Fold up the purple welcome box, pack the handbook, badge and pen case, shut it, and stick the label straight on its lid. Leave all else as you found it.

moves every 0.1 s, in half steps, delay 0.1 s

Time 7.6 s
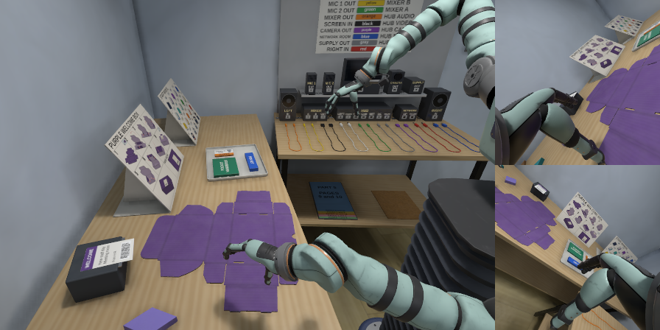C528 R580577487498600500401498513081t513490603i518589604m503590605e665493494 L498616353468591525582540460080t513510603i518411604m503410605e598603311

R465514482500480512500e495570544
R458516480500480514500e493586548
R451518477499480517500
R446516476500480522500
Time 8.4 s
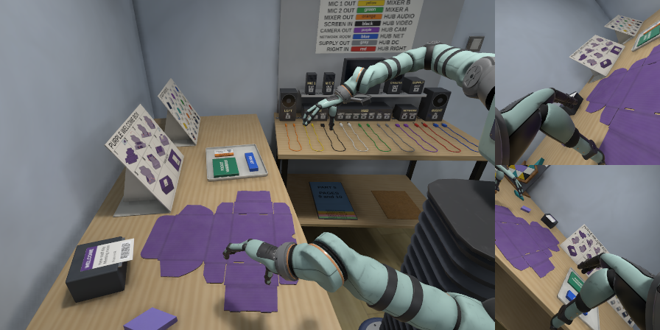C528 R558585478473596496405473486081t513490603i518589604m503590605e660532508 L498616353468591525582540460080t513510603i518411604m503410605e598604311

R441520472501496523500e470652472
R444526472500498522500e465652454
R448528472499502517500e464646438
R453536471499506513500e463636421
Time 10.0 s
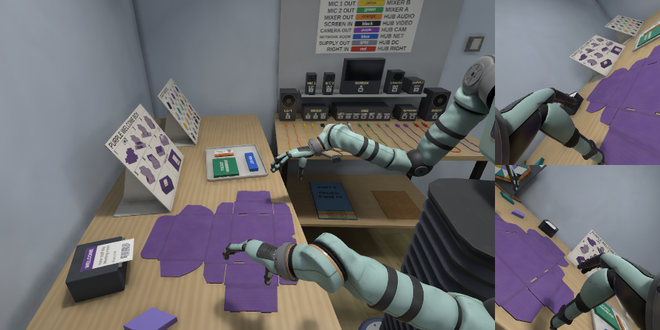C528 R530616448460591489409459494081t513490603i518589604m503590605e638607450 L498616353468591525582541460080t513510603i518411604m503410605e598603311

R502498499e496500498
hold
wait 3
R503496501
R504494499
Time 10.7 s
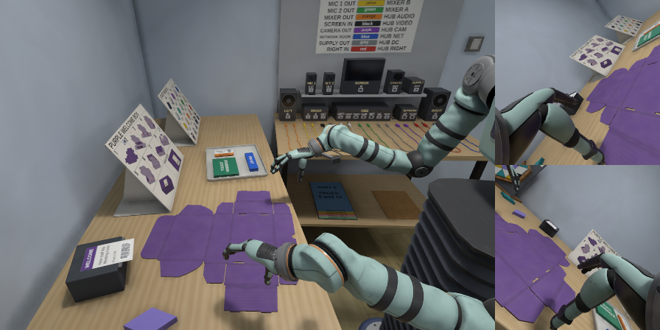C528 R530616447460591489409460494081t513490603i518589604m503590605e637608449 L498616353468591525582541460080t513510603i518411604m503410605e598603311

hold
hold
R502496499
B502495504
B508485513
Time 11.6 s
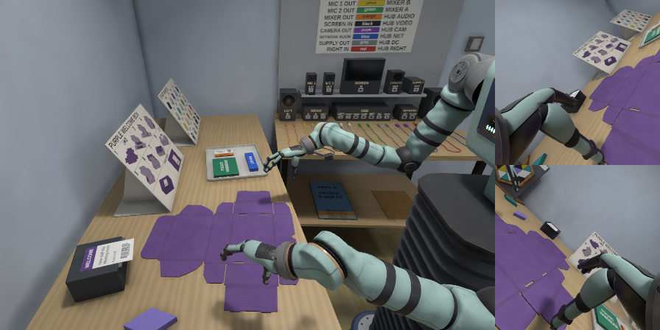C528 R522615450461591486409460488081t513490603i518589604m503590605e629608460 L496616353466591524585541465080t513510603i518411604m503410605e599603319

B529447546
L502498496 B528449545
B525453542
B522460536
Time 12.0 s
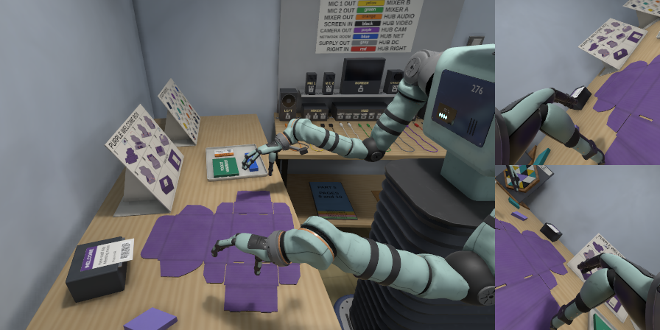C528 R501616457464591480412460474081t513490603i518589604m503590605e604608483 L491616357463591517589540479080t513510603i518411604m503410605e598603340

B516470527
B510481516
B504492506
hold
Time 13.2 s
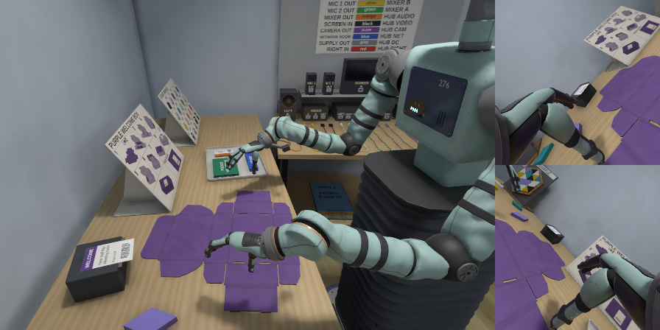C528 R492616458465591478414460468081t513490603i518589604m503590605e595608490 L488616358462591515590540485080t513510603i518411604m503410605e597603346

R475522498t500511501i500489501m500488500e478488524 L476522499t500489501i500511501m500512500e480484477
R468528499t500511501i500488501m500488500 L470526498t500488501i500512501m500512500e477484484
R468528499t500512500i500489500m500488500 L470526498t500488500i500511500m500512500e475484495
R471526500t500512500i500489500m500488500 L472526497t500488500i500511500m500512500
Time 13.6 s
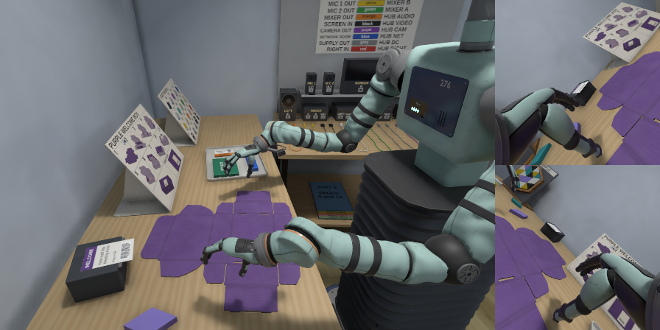C528 R487620457465591478414460468068t513499605i518579606m503580605e591606493 L484621357462591515590540485068t513501605i518421605m503420605e593600343

R473524499t500512500i500489500m500488500 L473526496t500488500i500511500m500512500
R473526499t500504500i500499500m500499500 L475526498t500495500i500502500m500501500
R473528496t501515498i500492499m500496499 L475526498t501484498i500508499m500504499
R479532497t500503500i500497500m500496500 L482532498500498500500t500498500i500503500m500503500
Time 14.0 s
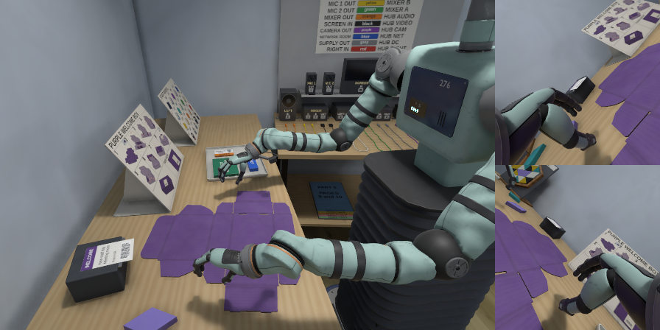C528 R480627457466591478414460468044t513511605i518568606m504568605e585604492 L477628357462591515590541485043t513489605i518433606m504433605e587597343

R487534499i500497500m500498500 L490534499t500492499i500507499m500505499
R497532499501498502500t501513497i500490498m500493499 L497530499t501482495i500515497m500510498
R504528499t500499500i500499500m500499500 L503526501t500503500i500499500m500501500
R506524501i500501500 L506524501i500496501m500499501
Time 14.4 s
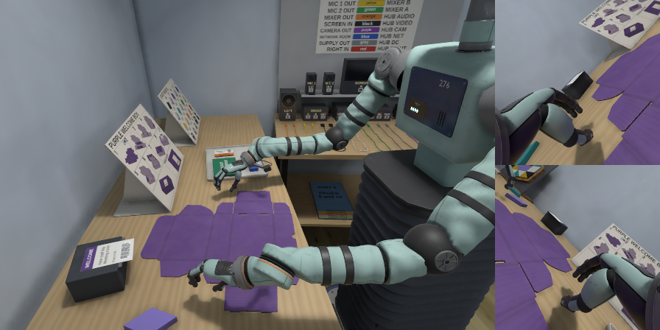C528 R477636456465591478415459467029t513521604i518560605m504564605e582602492 L474636356462591515590540486020t513474602i518444604m504439604e583594344

R504520502 L506520501
R503512501 L503510501
hold
Rt500498500 L503498501
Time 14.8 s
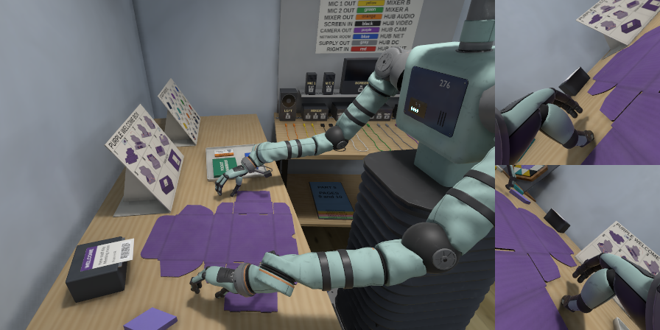C528 R477640456465591478415459467035t513516604i518564605m504564605e582602492 L474640356461591515590541486035t513484604i518436605m503436605e583594344

Lt499501501
Rt500497501 Lt499502501
R509498499 L510496501
R519496500t499496501 L520496501
R529496500 L536498500
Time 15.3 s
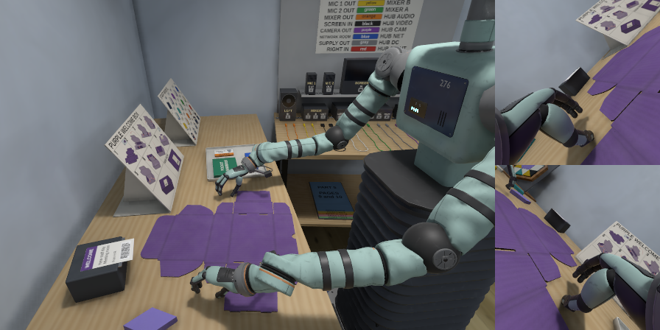C528 R478640456465591478415459467034t513517604i518564605m504564605e583602492 L475640356462591515590540485035t513484605i518436605m503436605e583594344

R538496499t499495500 L553498501t500503500
R545498499t500495500 L566498502
R549498502 L573498502t500504500
R550498503 L579498504
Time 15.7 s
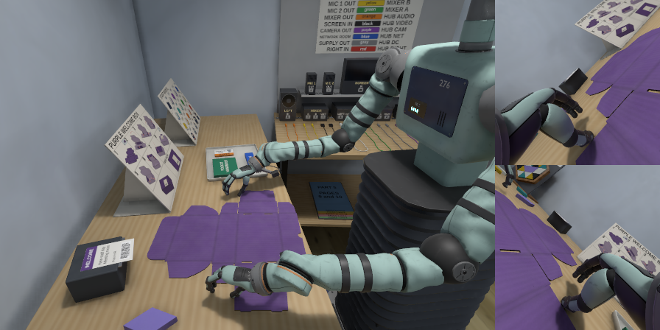C528 R486640457465591478415459467037t512515605i518564605m504564605e593607493 L487640357462591515590540486036t512485605i518436605m503436605e599603343

R552500502 L582498504
R550500501 L579498504
R549500502 L574500504e571520506
R543500500 L566500502e562514507
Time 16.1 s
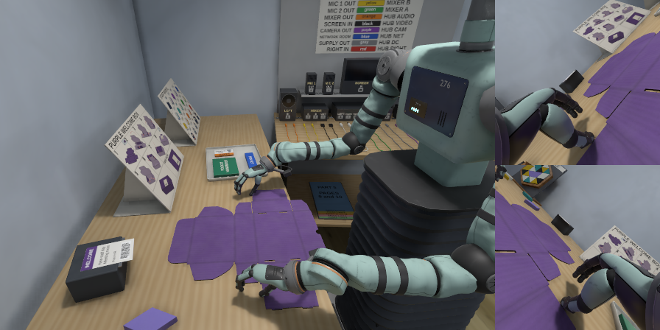C528 R497640457465591478415459467037t512514604i518564605m504564605e603609494 L504640357461591515590541486037t512486605i518436605m503436605e616609344

R536500500 L554500503e553508504
R522498500 L533500503t501502500e531504499
Rt501497500 Le509502499
hold
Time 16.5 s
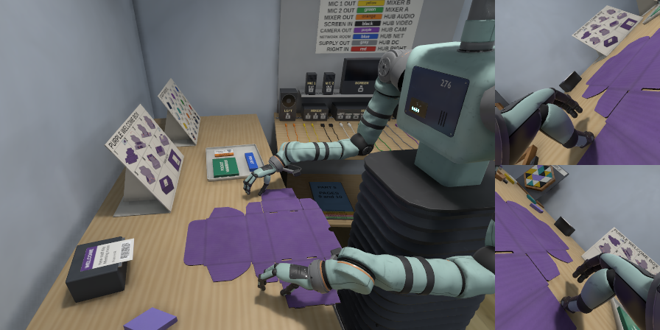C528 R503640457465591478415459467037t512514604i518564605m504564605e608610494 L513640358461591515590541486036t512485604i518436605m503436605e623610345

hold
R501480497500498500500 L503474501501502502500
R498460494502494499500 L509452506501504504500
R499456479506482498500t500501500 L543454529502514506500t500499500
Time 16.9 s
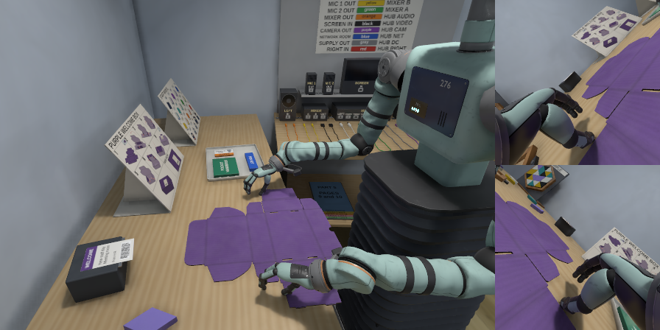C528 R503638457466591478415460466039t513513604i518564605m504564605e607610494 L513638358461591515590541485038t513487604i518436605m503436605e623610344

R503464465509468496500t500502500 L581468555502526511500
R505474456513458494500 L598486565504532514500e584490467
R506484451516452495500 L600500569505534516500e581482459
R502492448516452495500 L601506570505536516500e570472447
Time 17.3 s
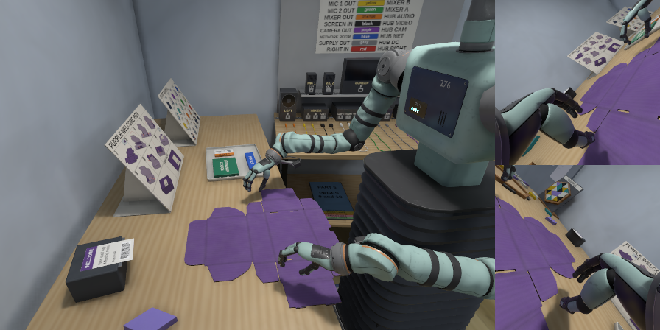C528 R503631449474594478426466442038t513513604i518564605m504564605e595605502 L530631370457587524582549469037t513486605i518436605m504436605e641608338

R499498448517452494500 L601508570505536516500
R502502448516450492500 L600508569507536514500
R502504448514450493500 L599508567507536514500
R503504453514456496500 L592506564506534513500e483448408
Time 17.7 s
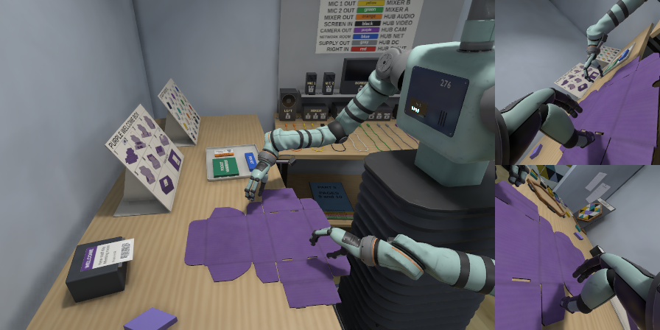C528 R504632437486598483451478415038t513514604i518564605m504564605e580598502 L551633386456581539565559451037t513486605i518436605m504436605e650600323

R502502456514460496500 L584504560505530511500e428438394
R502502456514458493500 L567518552503522508500e399446411
R502504451514454493500 L538542540e422482468
R502508451516456495500 L512548537
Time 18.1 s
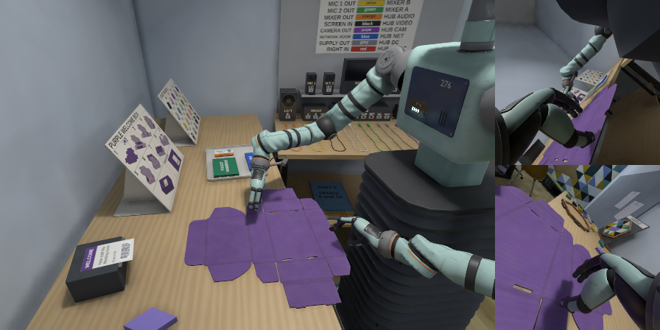C528 R504633429493599490476489403038t513514604i518564605m504564605e570593496 L566635397457577548551564443037t513486605i518436605m504436605e639592309

R502512456514460496500 L495544532
R503518465511466495500 L479530523
R502524475508476497500 L465514516
R502528484506486498500 L461502509
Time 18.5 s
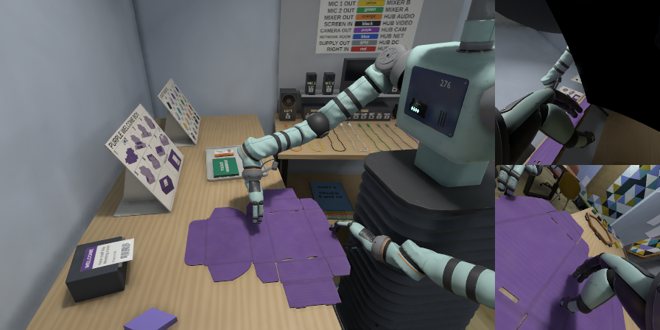C528 R504637419499600499507499400038t513514604i518564605m504564605e560586483 L565645404458576549550565443037t513486605i518436605m504436605e629595313

R503528493503494501500 L464496507
R503520501 L474496505
R502512503 L491496504
R502512503t499501500 Lt499499500
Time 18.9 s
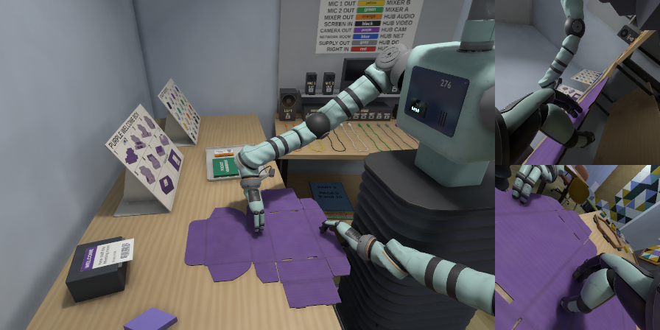C528 R504642416500600500514501401037t513514604i518563605m503563605e558584476 L558645406458576549550564442038t514486605i518436605m504436605e624596315

Ri500502501
hold
Rm500502501 L499484503
Rt500502500i500503501 L502456506
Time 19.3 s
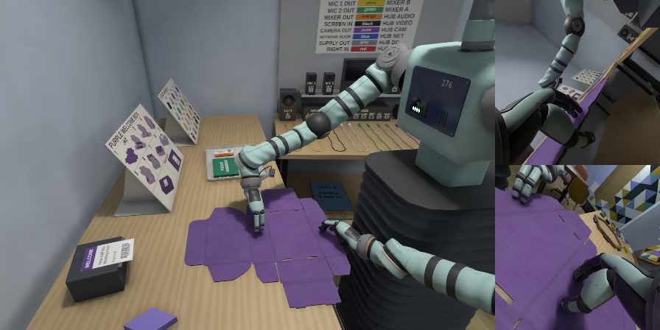C528 R504642416500600500514500401037t513513604i518562605m504563605e558584476 L558645406458577549550564442038t513487605i518436605m504436605e624597315

L502432506501502502500t498498500
Ri500504501 L497418499
Rt499502500m500502501 L485414495t499498500
Rm500502501 L472414494499498498500e520520549
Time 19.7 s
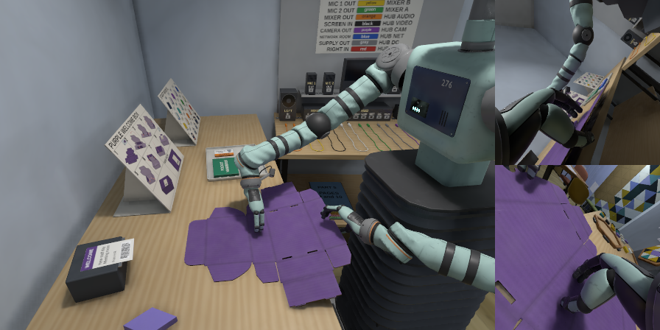C528 R504642417500600500514500401037t513514604i517563605m503564605e558584476 L558630406458576549549565442037t512486605i518436605m504436605e642603326

Rt500502500i500504501m500502501 L463412495e490520540
L453414495e460516523
L442418495e437512513
Ri501505501 L435424495
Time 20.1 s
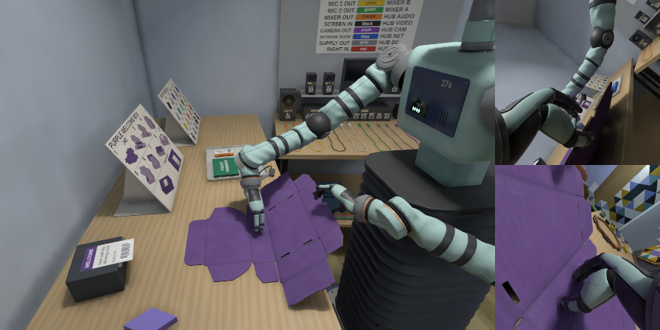C528 R504641417500600500514500401036t513515604i517563605m503564605e558584477 L549612405458577549550564442037t513486605i518436605m504436605e641607334

Rt499502500 L421430492
Rm500502501 L401434491
L405446490e396484498
L431466493
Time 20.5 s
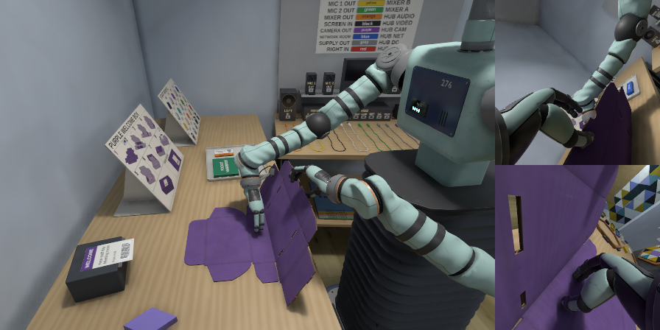C528 R504642417500600500514500401036t513515605i518563605m504564605e558584477 L530597403458577549550564442037t513486605i518436605m504436605e619606333

Rt499501500 L459482496
L481490496t499497499
Ri500506500 L507500500
Rt499500500 L538510504
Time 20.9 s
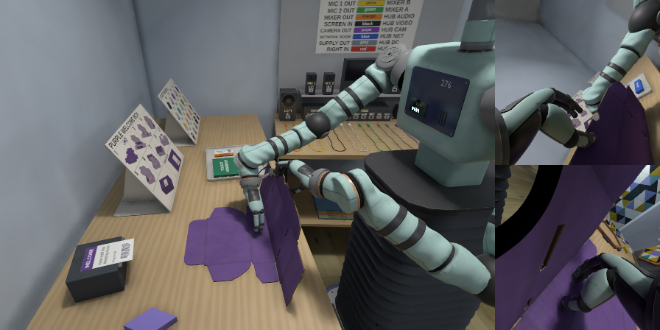C528 R504642417500600500514500401036t513516605i518563605m504564605e558584476 L523594402458577549550564442038t514487605i518436605m504436605e609604333

L575530509t497495499
Rm499502501 L608558511e621522510
Rt500499500 L613576512e632514509
L593580511t499499500e613500501
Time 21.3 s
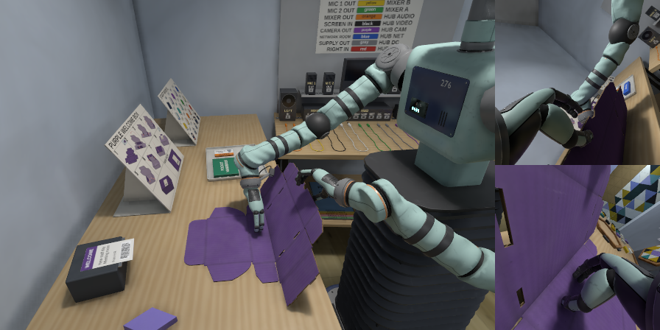C528 R504642417500600500514500401036t512516605i518564605m503564605e558584477 L540603404458576549550565443034t512483604i518436605m504436605e625607334

R502498503 L569584507t499500501e583490491
R504470502t500498500 L554590506t501502501
R518448502502504499500t500499500i500501500 L542594506t501503501
R547444510500512500500i500496500m501499499 L535596506
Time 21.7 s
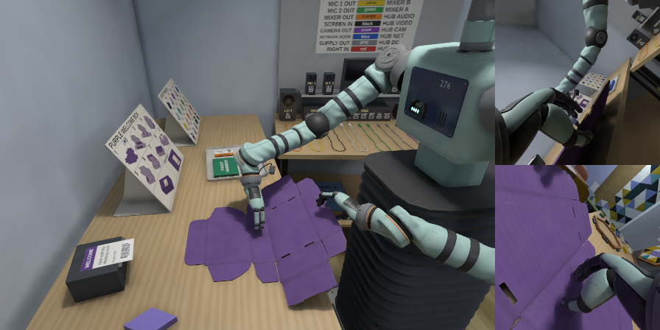C528 R506636417500600501513501401040t512515604i518569606m503566606e559585481 L555626406458576549550565443035t512484605i518436605m504436605e645605331

R564466513500514500500m501498499 L524586504e462478446
R559500514500512500500i500496500 L511568502e444480451
R547522510499512498500m500499500 L501556497e492506510
R528532506 L499536496498500501500
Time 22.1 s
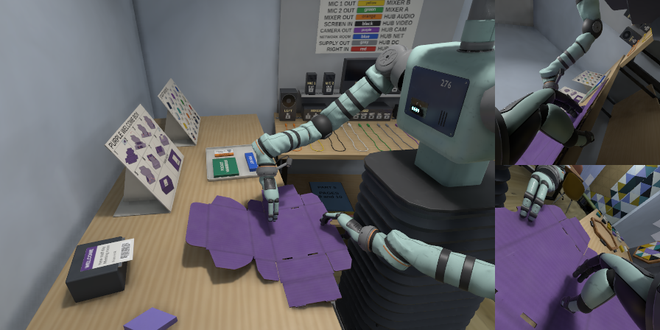C528 R517634419499600502504502400038t512514604i518565606m504564605e565590490 L558641406458577549550564442036t512485605i518436605m504436605e638602323

R512536504
R504536502
R503532501
R502518499
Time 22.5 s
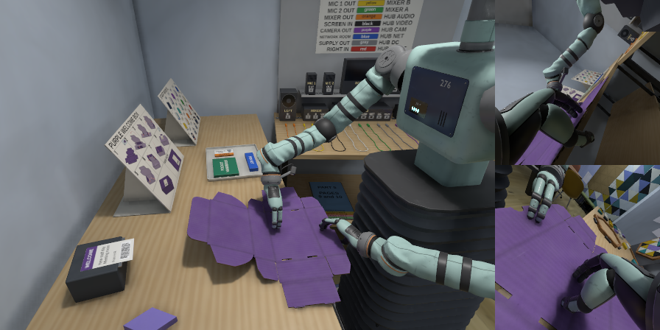C528 R519642419500600500502500400036t512514604i518563605m503563605e570594490 L558644406457576549550565442037t513486605i518436605m504436605e642604329

R502514503 L500498500
Rt501501500i500502500
Rm500502500 Lt500499499
Ri500503500
Ri500503501m500502501
Rm500502501
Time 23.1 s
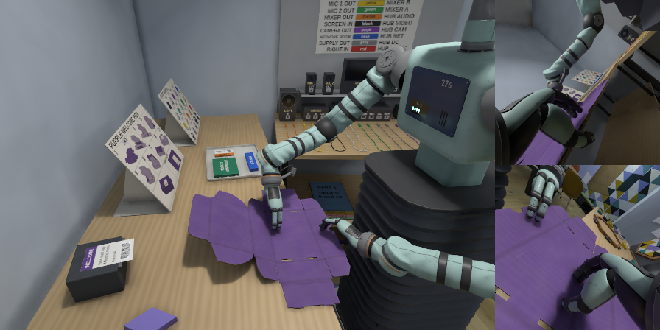C528 R519642419500600501502501400036t512514604i518563605m503563605e569594490 L558644406457576549550565442037t513486604i518436605m504436605e642604329

L498496501
Rt502501500i500503501
Ri500504501m500503501 Lt499499500
hold
Lt499498501
Rt502501501 L501490494499500498500e495494484
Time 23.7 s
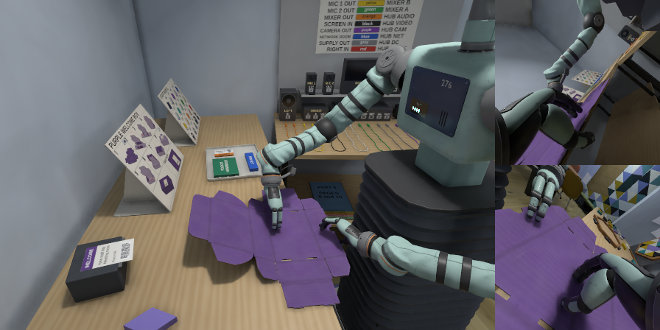C528 R519642419500600500502500400036t512514604i518563605m503564605e570594490 L558643406457576549550565442038t513486604i518436605m504436605e642604328

L504472488e495486470
Ri501504501m500503501 L501458487499498498500t499497500e509488480
Ri501504501 L496454493499494498500e530504516
Rt502500500 L484454498499490498500
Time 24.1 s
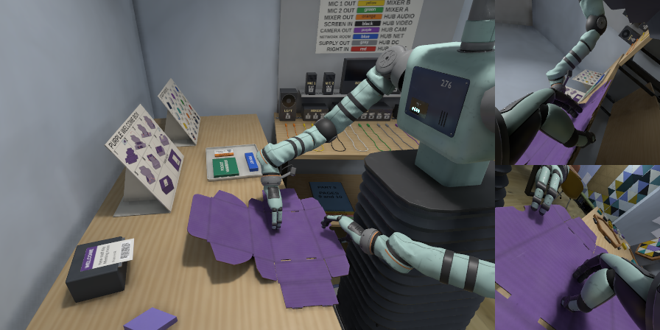C528 R519641419500600500502500400036t512515605i517563605m503564605e569594490 L559639404458577548551564442038t514487605i518436605m504436605e643602325

Ri501505501 L476458496496490498500t498496499
Rm500499500 L469462496496488498500t497495499
Ri501506501m500498499 L459468496498488497500t496494499
L453474495498490497500
